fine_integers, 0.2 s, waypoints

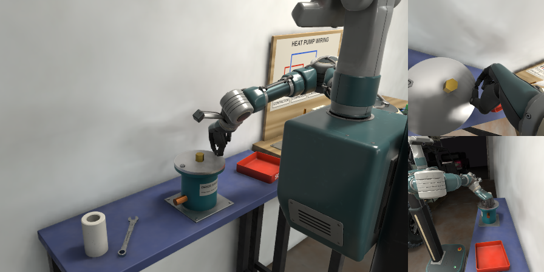R 505 -138 932, 3 -3 -100, 89 -46 4, 2, tips 18 34 106, 18 58 108, 7 43 70, -10 40 62, -21 39 56. Camera -198 606 1407, 66 -65 -38, -69 -72 2
50508,-13846,93174,26473,16166,220,164,1754,3417,10602,1829,5817,10785,670,4345,7022,-971,3991,6219,-2082,3942,5595

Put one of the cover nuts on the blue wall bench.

50484,-13787,93124,22941,21046,356,0,1765,3731,10478,1911,5357,10573,670,4345,6720,-974,3990,6005,-2035,3971,5381
